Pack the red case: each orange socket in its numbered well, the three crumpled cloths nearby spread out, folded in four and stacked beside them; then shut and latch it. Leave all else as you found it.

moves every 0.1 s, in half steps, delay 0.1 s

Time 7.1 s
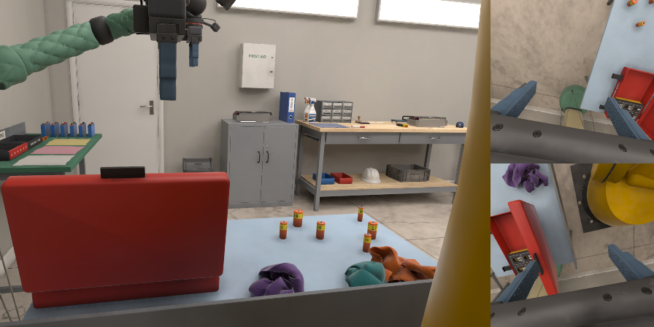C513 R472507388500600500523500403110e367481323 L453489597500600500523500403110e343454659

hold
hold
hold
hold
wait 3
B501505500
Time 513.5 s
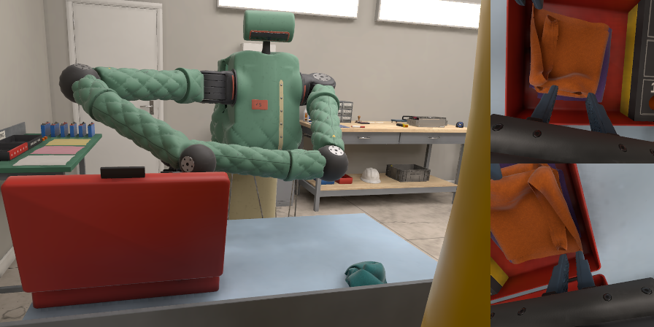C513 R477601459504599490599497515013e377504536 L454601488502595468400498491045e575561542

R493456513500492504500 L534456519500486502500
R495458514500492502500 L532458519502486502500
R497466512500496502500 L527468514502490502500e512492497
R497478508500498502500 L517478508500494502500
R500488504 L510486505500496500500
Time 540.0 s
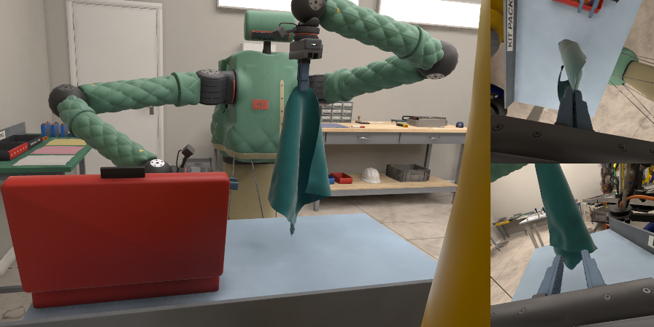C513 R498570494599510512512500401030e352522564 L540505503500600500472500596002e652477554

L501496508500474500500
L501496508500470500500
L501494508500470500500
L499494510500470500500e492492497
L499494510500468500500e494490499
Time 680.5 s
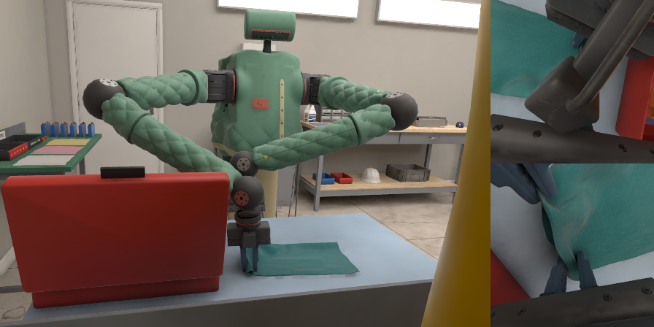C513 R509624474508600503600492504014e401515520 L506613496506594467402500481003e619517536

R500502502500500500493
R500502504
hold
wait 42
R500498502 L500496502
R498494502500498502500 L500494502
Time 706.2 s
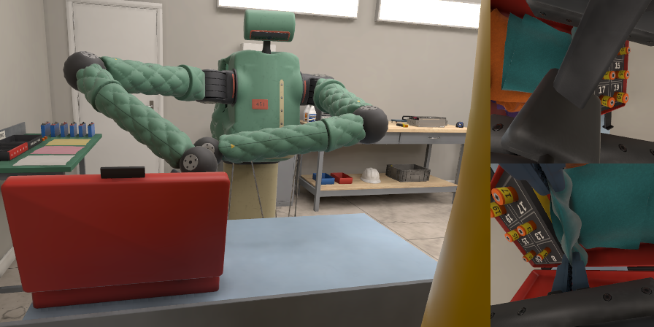C513 R450598453450586486586550498004e385497530 L453594478453579461413450503003e600529534

R532522501494498499500 L532526503498498502500e516520505
R530524503494498499500 L532524503498498502500
R528524502494496497500e528516480 L530526503496498502500
R526522502494496497500 L528526502
R524520502496498498500 L524524502498500502500
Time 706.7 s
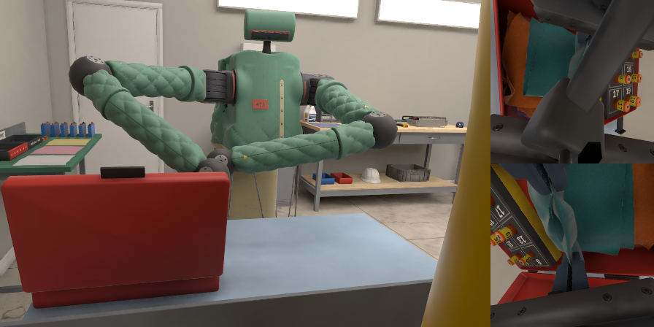C513 R458605452452585480587549498004e391500526 L461602478453577458414449503003e607534536

R520522502496500498500 L522524502498500502500
R518520502496500498500 L518522504498498502500
R516518503 L516522503
R514516503498500498500 L514520503498500502500e502516504
R512514503498500496500 L512516501
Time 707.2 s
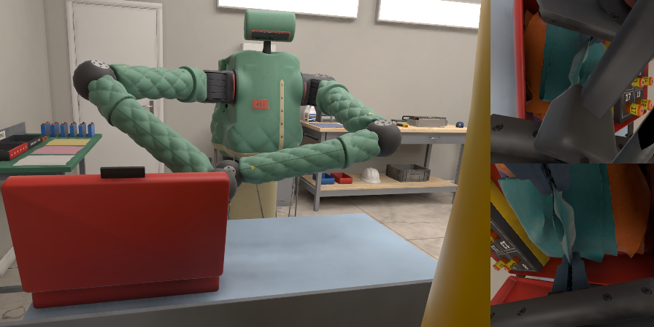C513 R462611452453586478588547497004e394503524 L466610478452576456415448502003e611539538

R510510503 L510510501
R506504503 L506504503
R504498502
L502498504
hold
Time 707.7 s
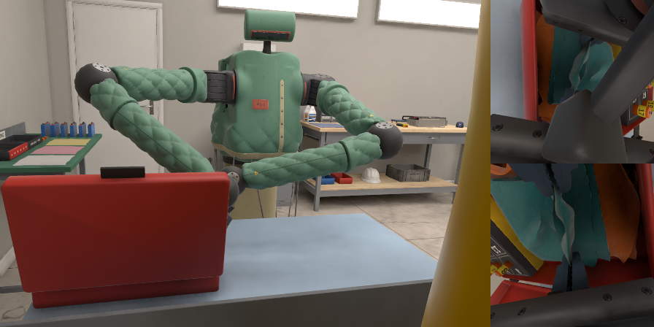C513 R464614452455586477589546497004e394504523 L468612477452576456415448503003e612540538

hold
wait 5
R502496502500500500531 L502496502500500502529
hold
hold
hold
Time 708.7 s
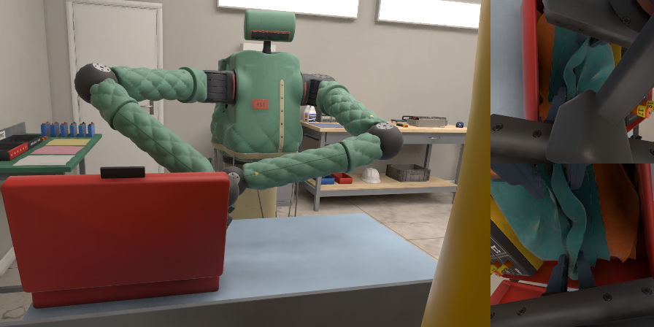C513 R464614452455586478589546497035e394504523 L468612477451575456415447503032e612541538

hold
hold
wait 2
R504494504 L501494506
R506490505 L503490506
R510482505 L509484509
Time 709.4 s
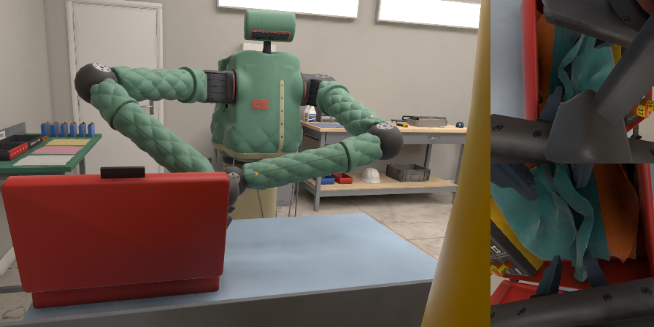C513 R464613453455586478589546497035e394504523 L468612478451575456415447503032e613541538

R511476507 L513480513
R513474509 L515476515
R515472511e515494491 L515474515
R517470512e515492491 L515474515
R517472510e515496491 L515476515
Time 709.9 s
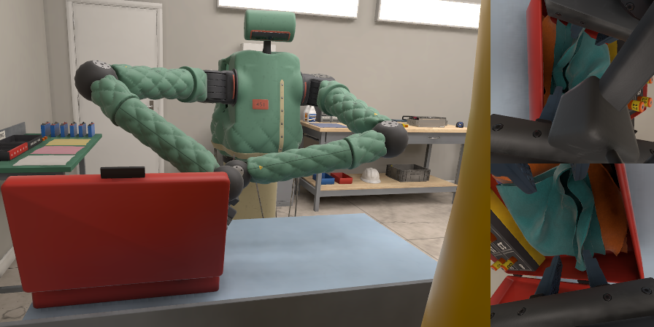C513 R468608454455586477589546497035e395501523 L471606481451575456415447503032e617538539

R515474509e515496491 L515478515
R513476507 L513478513
R510480505 L509482511
R507488507 L505490508
R504492504
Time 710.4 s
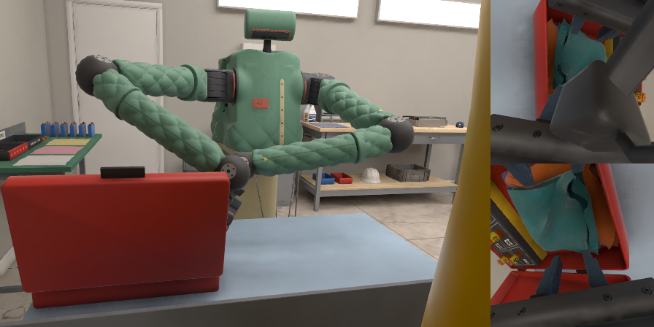C513 R471602455455586477589546497035e395499523 L474602483451575456415447503032e621535539

L502494502
hold
hold
hold
R501490506500498498500 L505492508500500498500
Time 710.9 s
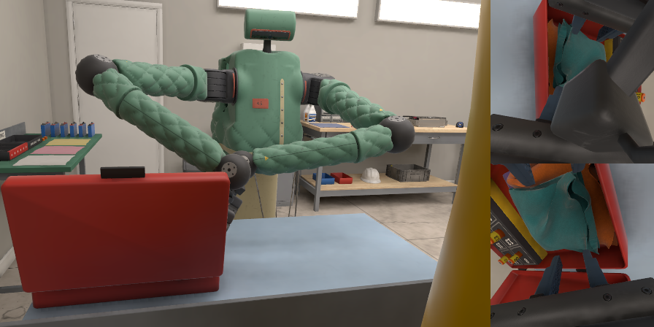C513 R471602456455586478589546497035e395499523 L474601483451575456415447503032e621535539

R501482508 L509484517
R501472510501498494500 L516472527502498496500e508478497
R503462514501496490500 L521462534505498494500e510464495
R500454518503494490500 L527454540507500495500
R500450518503494488500 L530450545507500495500
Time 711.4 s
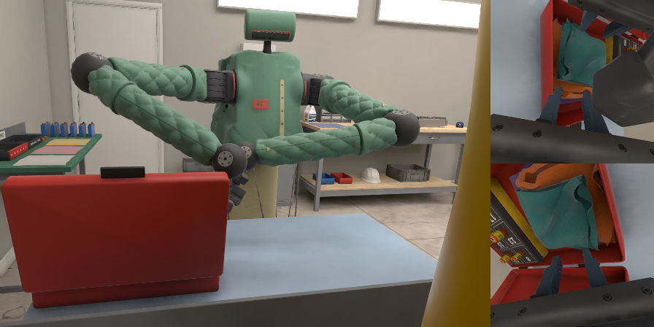C513 R471594458461589477592540501035e389496527 L478594490455579458413450500032e625528539

R502452518503494488500e479488516 L534456547507498493500
R499452516503494488500e480486516 L536462547509498493500
R495456514503494488500 L542470548509498493500
R493456509503494488500 L548478548507498493500e535476511
R491458509503494488500 L554484549507500495500e537474513
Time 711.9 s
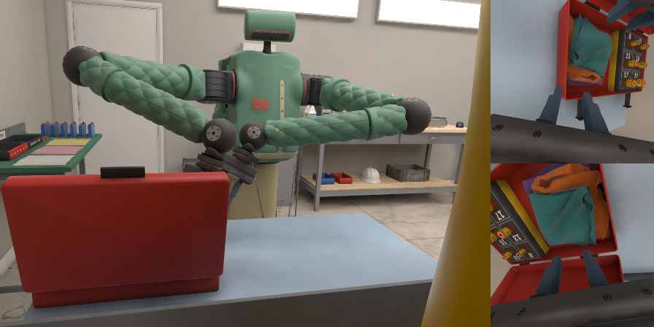C513 R470581462474594478596528508035e380492534 L491584504461584463410456495032e634519542

R489460511503496488500 L556486549507500495500
R489460511503496488500 L558488549507498493500
R489456507503494488500 L556486549507498493500
R491464509503494490500 L552490547507500495500
R491468509503496490500e487496513 L547490540507500495500e534486519
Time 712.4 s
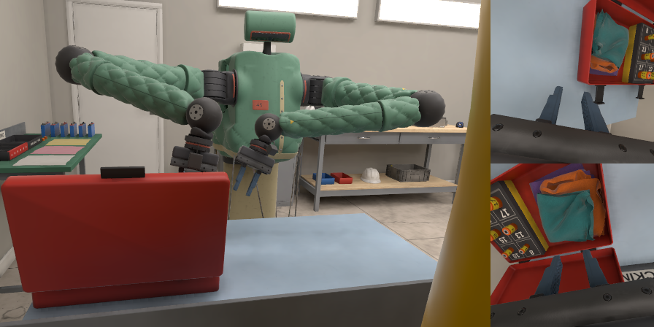C513 R467573464485597479597518513035e371492542 L504582516465588467408461493032e647514547

R493474507 L534492529e519488512
R498482504500498496500e500500500 L521494518502500496500e509494507
R502494504 L511498511502500498500e504500502
Re505512494
R502492502
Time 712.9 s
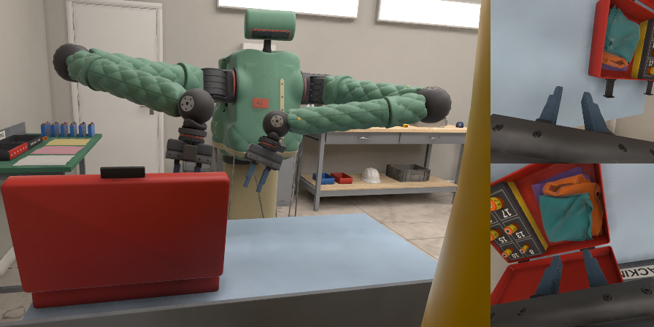C513 R466569464489597480598514515035e369490545 L509581519468589469407463492032e650511549

hold
hold
hold
hold
hold
R500490500500496500506
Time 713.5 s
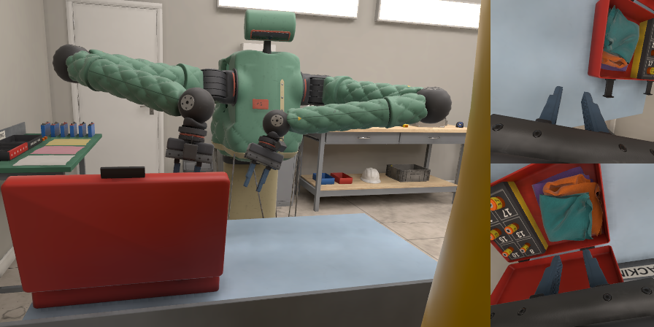C513 R466569464489597480598515515035e368491545 L509581520468589469407463491032e650512549

R498480496502490500500
R497468494504482500500
R495456492506476499500
R491448487508472499500
R489442485508468501500e506484497
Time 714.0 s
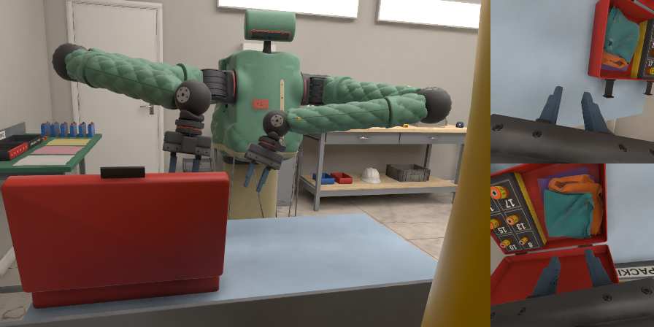C513 R464562462492598482595513530041e367489547 L509581520468589469407463491032e650512549

R491440485508466501500e508482495
R491440485508466499500e511484493
R491440485508466499500
R489442485508468501500
R489442483508466501500
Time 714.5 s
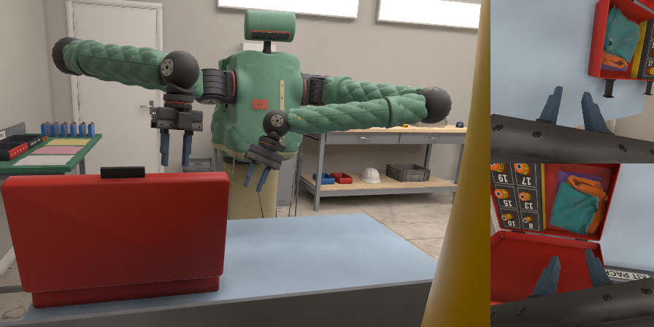C513 R461545457498599489578509561041e367484547 L509581520468589469407463491032e650512549

R490448481508466499500
R490458477508468499500
R490462473508466501500
R489466469508466501500
R489472469508468501500
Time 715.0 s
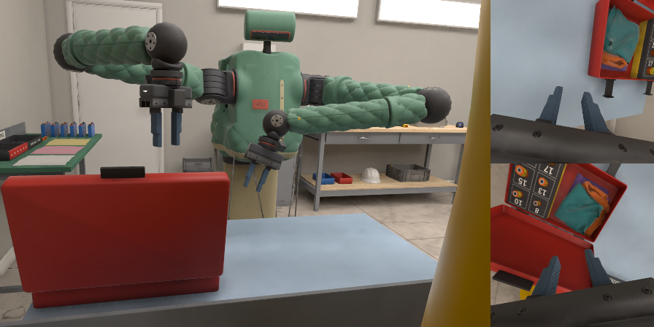C513 R458535450500600496557503582041e371482545 L509581520468589469407464491032e650512549

R487474469508466501500e535490469
R489472467508466499500
R489470469508468499500
R487474469508468501500
R487472467508466501500
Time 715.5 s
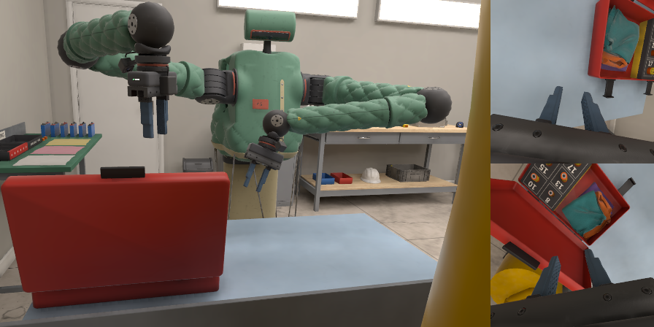C513 R453528439501600505526494597041e377480539 L509581520468589469407464491032e650512549

R487474465506466501500
R488480457506468501500
R487486447508470501500
R487496437506472501500
R488504429506474501500e583506445
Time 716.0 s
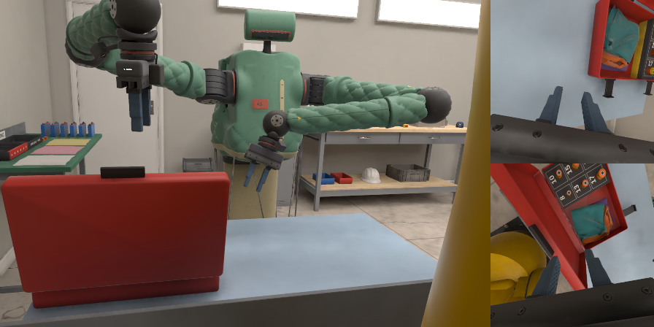C513 R450524427499599512499488599041e389479530 L509581520468589469407464491032e650512549

R488506431504476500500e589506442
R489506437504480500500
R492506457502486500500
R496500474500490500500
R497496490
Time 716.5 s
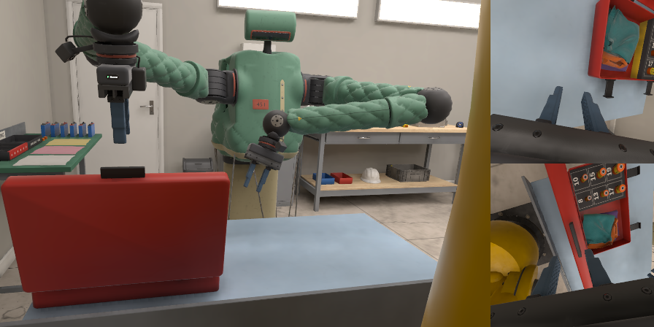C513 R446527410497599516479483596041e403480521 L509581519468589469407463491032e650512549

hold
hold
hold
hold
hold
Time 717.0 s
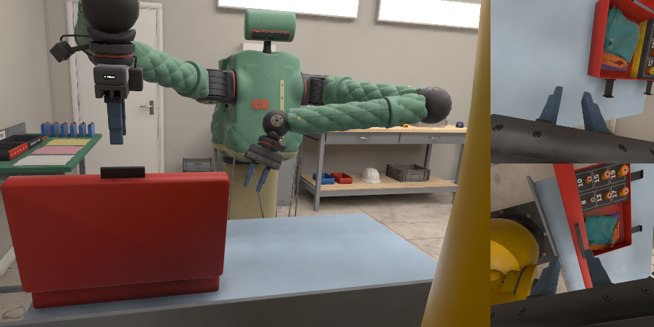C513 R446527409497599516479484596041e404480521 L509581520468589469407464492032e650512549

R501502506502500498488
R499506510502500496500
R497514516505502492500
R494522522505504488500
R492530523507504487500
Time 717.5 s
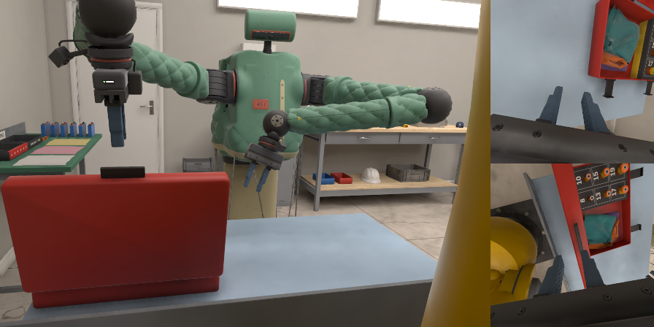C513 R446531412503598519479482596029e401483522 L509581520468589469407463492032e650512549

R492530521507502489500
R498530520505502490500
R500528518503502492500
R503524514
R505524510
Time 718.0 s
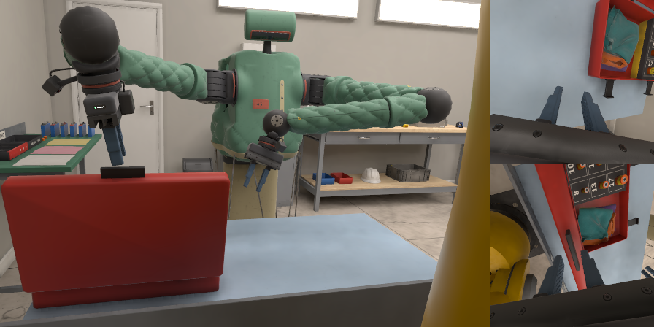C513 R444539415511597523479480596029e395488524 L509581520468589469407464491032e650512549

R505522510
R503518508
R503510506
R503506506
hold
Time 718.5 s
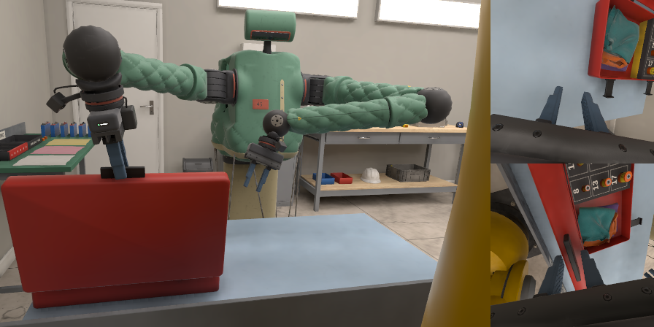C513 R445545417511597523479480596029e394491525 L509581520468589469407464491032e650512549

hold
hold
hold
R502496504500500500497
hold
hold
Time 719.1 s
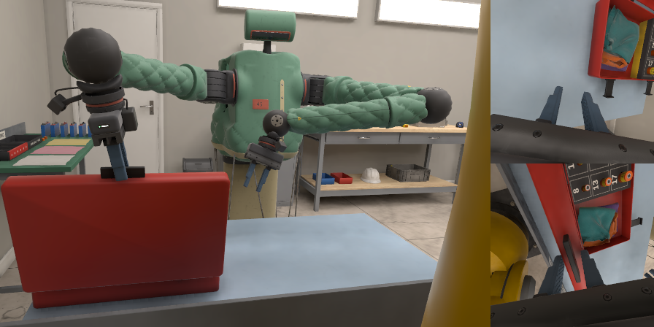C513 R445545417511597523479480596026e394491525 L509581520468589469407463491032e650512549

R502496504500500500497
hold
R502496502500500500497
hold
R504496504500500500497
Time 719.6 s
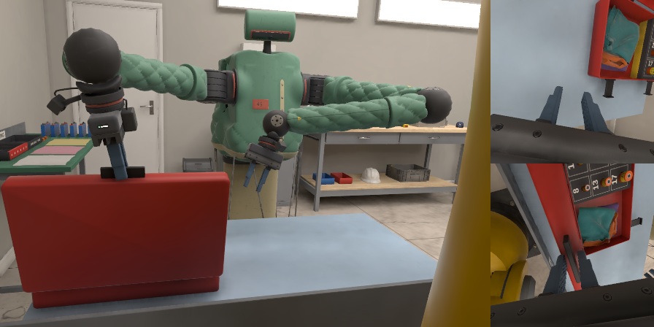C513 R445545417511597523479479596020e394491525 L509581520468589469407463491032e650512549

hold
R502496504500500500497
hold
R502496504500500502497
hold
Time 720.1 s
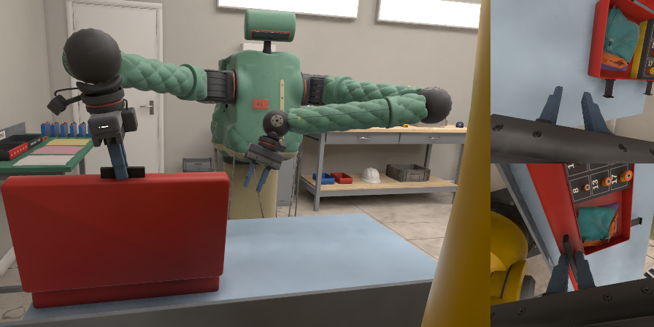C513 R445545417511597523479479596011e394491525 L509581520468589469407464491032e650512549

R502494502500500500497
hold
hold
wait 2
R499494508496502500500
R499492516492502497500
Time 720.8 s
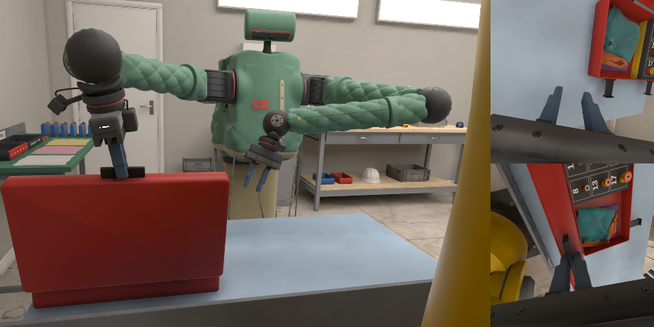C513 R445545417510597523479479595008e393491525 L509581520468589469407463491032e650512549

R496490528488502497500e477498516
R493488538484502497500
R490488545480502496500
R489488551478502494500
R491490551478502494500
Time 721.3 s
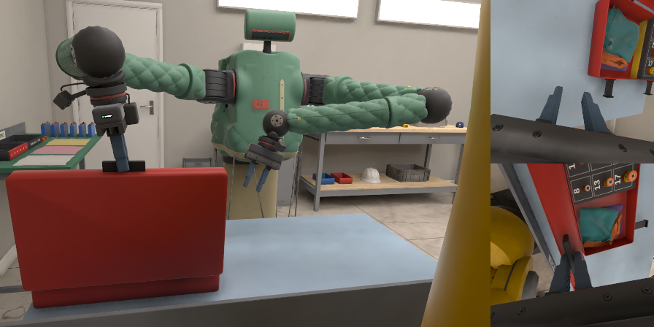C513 R443543427514599508478496597008e377490537 L509581520468589469407463492032e650512549

R491492551476502494500
R493494552478502494500
R493498552478502494500
R493500552478502494500
R493502554478502494500
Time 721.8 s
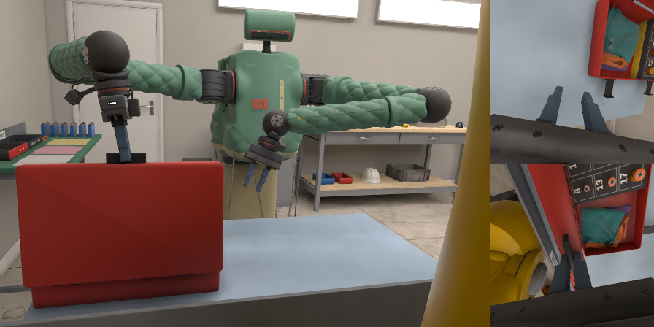C513 R440543439518598489478515596008e360494555 L509581520468589469407464492032e651512549

R493504554478502494500
R493506554479502492500
R495510552479502492500
R495512552478502494500
R496514550478500494500
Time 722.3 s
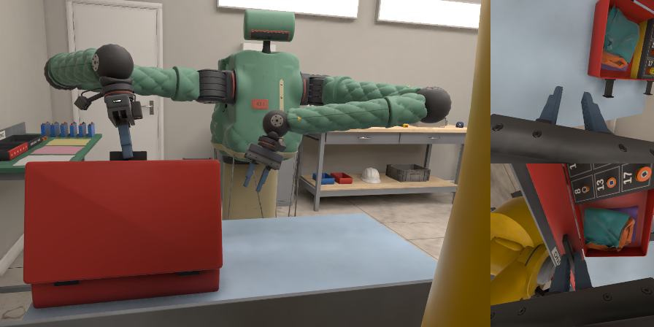C513 R437546453522592469480536591008e347500573 L509581520468589469407464492032e651512549

R496516550479500492500
R496518550479500492500
R498520548478502494500
R498520544480502494500
R501516536482500494500
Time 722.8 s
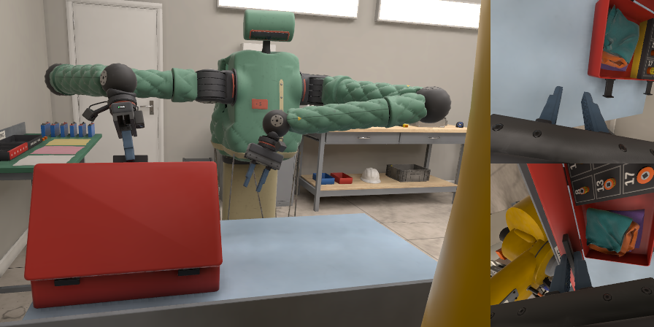C513 R434552466526582449482556581008e338506591 L509581520468589469407464492032e651512549

R502512526488500495500
R502506518492500495500
R503502510
hold
hold
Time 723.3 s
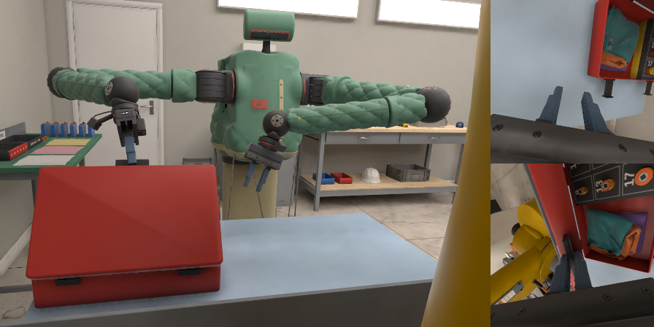C513 R433554470527578443483562577008e336507597 L509581520468589469407464491032e651512549

R506496503
R506496503500500498540
R504498504500500498540
R503500506500502498540
R499506510500502498540
R499510514498500498524
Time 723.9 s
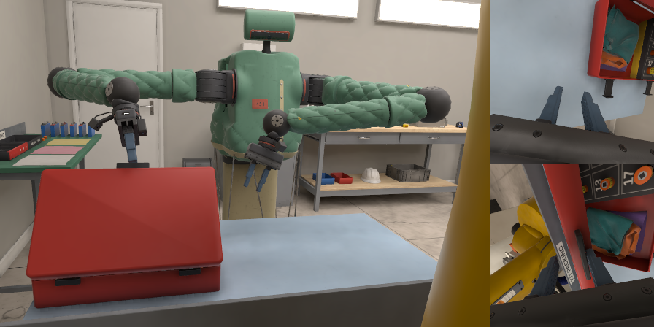C513 R434554471528578443484562577063e335507598 L509581520468589469407463491032e651512549

R496514518
R496518522498500498500
R498522526
R496526528498500500500
R498528528
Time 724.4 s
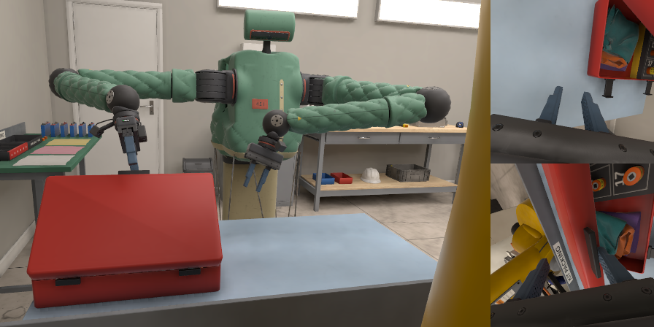C513 R433560476529576442485563576076e334509604 L509581520468589469407464492032e651512549

R497532530498500500500
R497536530
R495538530498500498500
R498540528496500498500
R498540526e499508508
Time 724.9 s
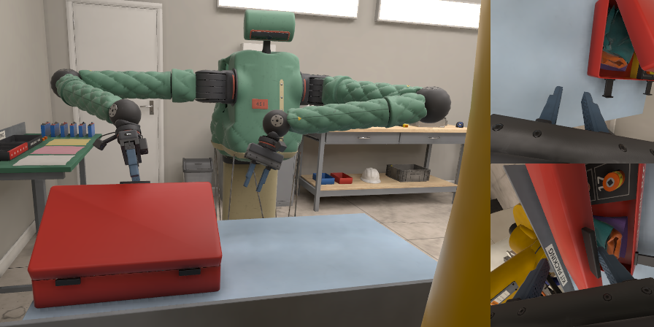C513 R431571483530575441485565575077e332509610 L509581520468589469407464491032e651512549

R498542524498500500500e502508504
R498538520e500504500
R498536518498500500500e500500496
R498538518498500500500e502504496
R501534516498500500500
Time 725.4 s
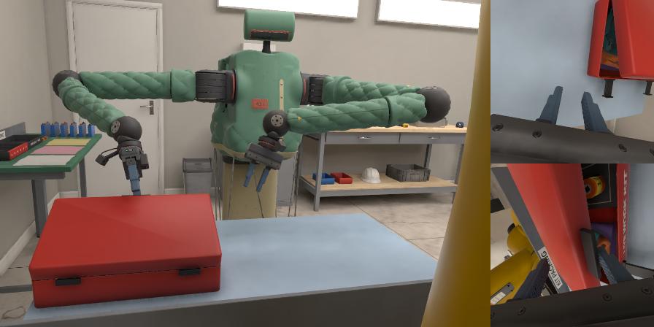C513 R430584489530573439485567573077e332511613 L509581520468589469407464491032e651512549

R501530512498500500500
R501528512498500500500
R501528510
R501526508498500500500
R501522508
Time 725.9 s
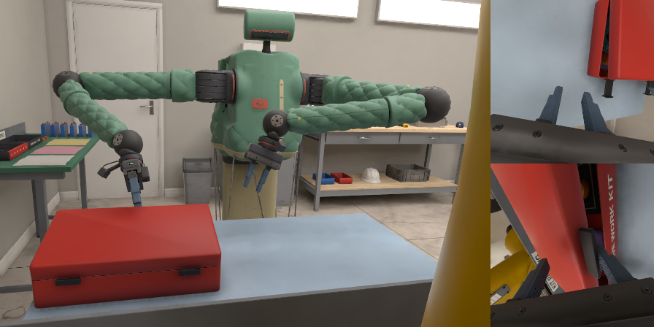C513 R430593491530572438486568572077e332511613 L509581520468589469407464491032e651512549

R501520506
R501520506498500500500
R502518504
R502516504
R502512504
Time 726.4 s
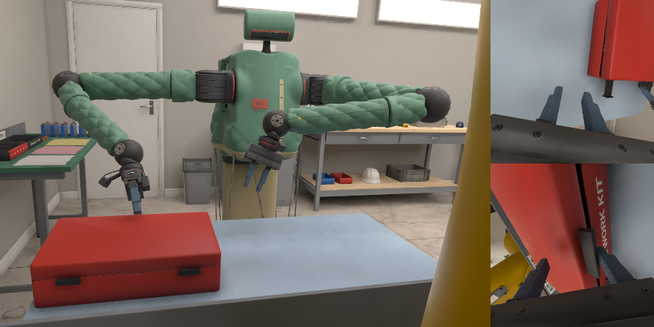C513 R430599492530571437486569571077e332511611 L509581520468589469407464491032e651512549

R502512504498500500500
R502508504
R502504504
hold
R500498502
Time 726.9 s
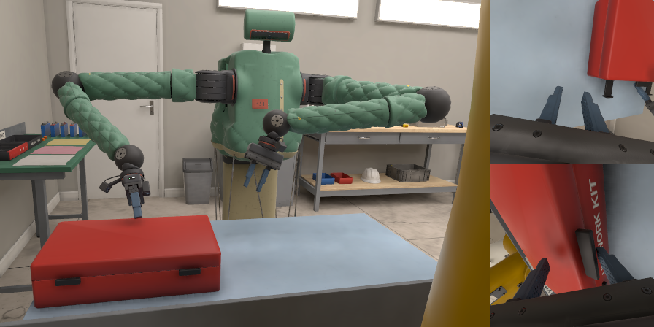C513 R430602493531571436486569571076e332512611 L509581520468589469407463491032e651512549

hold
hold
hold
R502494504 L496498496500500500468
R499490508 L491498489502500498500
R495484514 L482498476504500498500e469496483
